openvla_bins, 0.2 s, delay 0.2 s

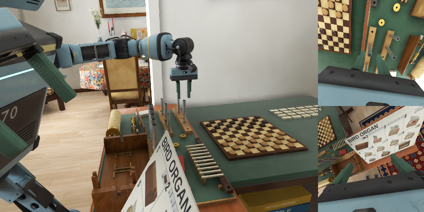R -139 8 247, 54 76 36, -4 46 -89, 110. L 109 -47 902, 5 93 35, -99 8 -7, 34. Base. Camera 453, -5 -93 -36

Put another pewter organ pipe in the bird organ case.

128 128 128 128 128 128 255 128 128 128 128 128 128 78 128 128 128
